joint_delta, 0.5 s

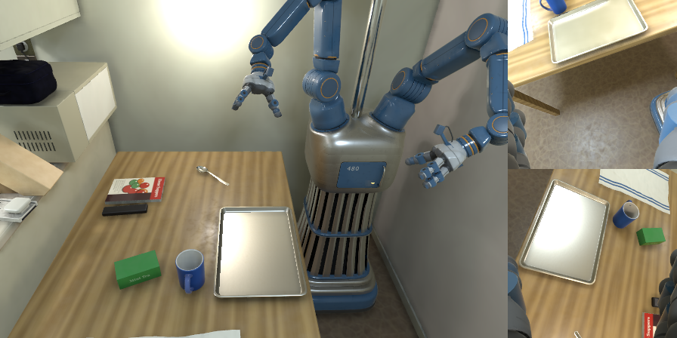R joints 69 -26 -2 140 61 43 -47, 248 -430 402, 74 -7 -66, 17 -94 29, 115, tips 0 -72 116, 15 70 117, -15 70 117. L joints -6 37 -8 99 48 58 -49, 494 19 324, -2 -81 -58, -96 18 -22, 115, tips 0 72 116, 15 -71 117, -15 -71 117. Torso joints 222. Camera 1251 -489 833, -83 4 -56, 4 100 2

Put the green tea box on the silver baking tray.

R499499500499498500503500 L500500501499499500502500 T460
